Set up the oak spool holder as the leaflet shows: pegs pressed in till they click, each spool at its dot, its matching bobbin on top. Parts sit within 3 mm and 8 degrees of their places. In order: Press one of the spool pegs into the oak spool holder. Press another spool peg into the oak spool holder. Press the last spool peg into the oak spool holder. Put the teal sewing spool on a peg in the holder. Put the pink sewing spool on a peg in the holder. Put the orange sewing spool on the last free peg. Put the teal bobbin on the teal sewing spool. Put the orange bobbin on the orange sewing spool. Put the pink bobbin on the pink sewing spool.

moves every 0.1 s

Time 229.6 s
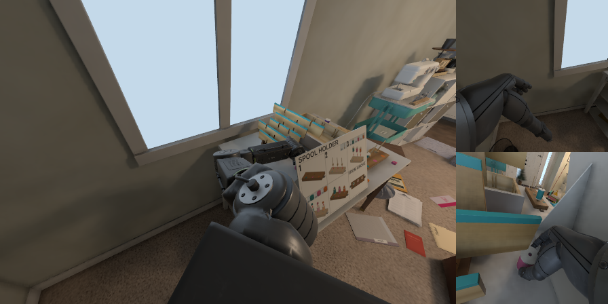C541 R591640390504593537599499490025t513513605i512565606m505537562r492534555l482533550e499593343 L395557269537586534568500427081t513510603i518411604m503410605r489410602l476412586e399562174 E434541

Rt500505500i500494500
Rt500504500i500494500
Rt500504500i500493500
R501501501i501495499
Rt500508498i501491497m500500498r500500498l500500498
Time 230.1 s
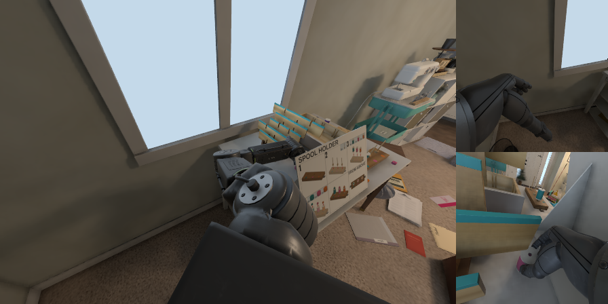C541 R591640390504593537599499490019t513516605i512560606m505536562r492534555l482533550e499593343 L395557269537586534568500427081t513510603i518411604m503410605r489410602l476412586e399562174 E434541

Rt501513497i502488497m500500497l501500498
R501498500r500500497l501500498
R502495498t501513497m500500497l501500498
R503494494i501488497r500500498
R505495489i501487497m500500497r500500498l500500498
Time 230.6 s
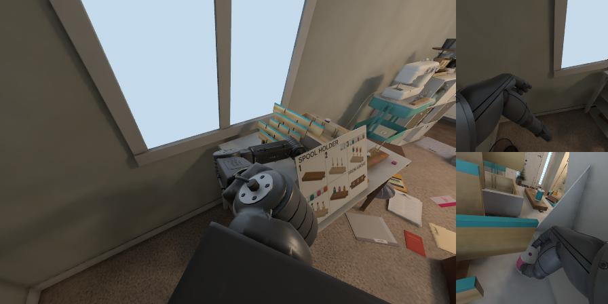C541 R592638389504593537599499490018t513518604i513560605m505537558r492534552l483533547e499593343 L395557269537587534568500427081t513510603i518411604m503410605r489410602l476412586e399562174 E434541

R503496485499500499500
R500496483498501498500m500500497r500500498l500500498
R493495484498502498500
R485494487498503498500r500500498l500501498
R478494491498503498500m500501499r500501498
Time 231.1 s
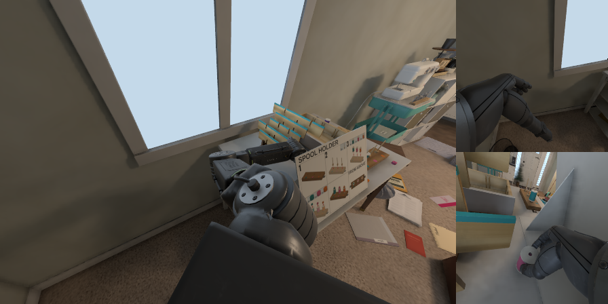C541 R591636383507593535599497489018t513518604i512560605m505537554r492533550l482533545e494594341 L395557269537587534568500427081t513510603i518411604m503410605r489410602l476412586e399562174 E434541

R473494495498502498500
R470493498
R467492500
R464488501
R462484502500499501500m500500499r500501499l500501499
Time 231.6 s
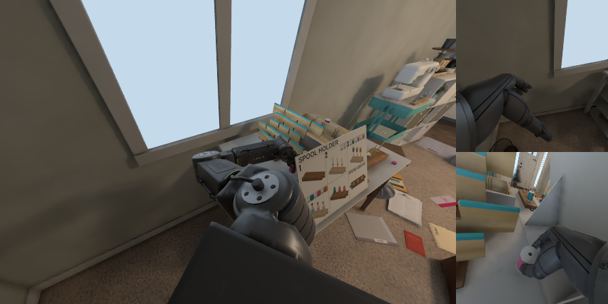C541 R577632381510594533599495486018t513518604i512560605m505538553r492534548l482534544e481590337 L395557269537587534568500427081t513510603i518411604m503410605r489410602l476412586e399562174 E434541

R461478503501499501500
R460473504501498502500
R462466504502498502500
R465461504502498503500
R470457504
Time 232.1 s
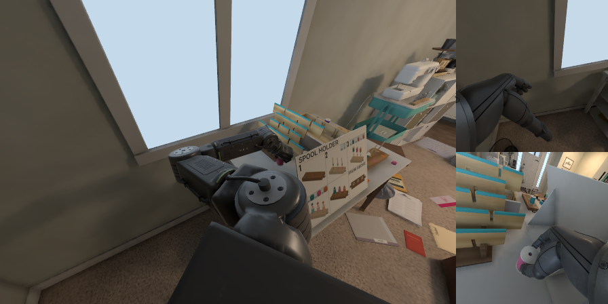C541 R559619382507593536599497489018t513518604i512560605m505538552r492535547l482535543e467581332 L395557269537586534568500427081t513510603i518411604m503410605r489410602l476412586e399562174 E434541

R475456504501498502500
R481458503
R485462503500499501500
R489469502
R492475502500500501500
